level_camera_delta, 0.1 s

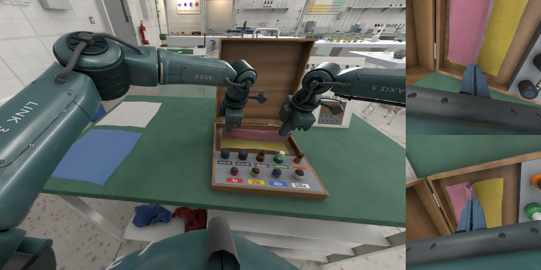R 294 311 386, 2 98 20, -8 20 -98, 2. L 99 311 407, 0 98 21, -10 21 -97, 2. Base. Head 6 40. Camera 1181, 0 64 77, 100 0 0

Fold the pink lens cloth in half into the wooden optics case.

R500505495499500500498 L500505495499500500498
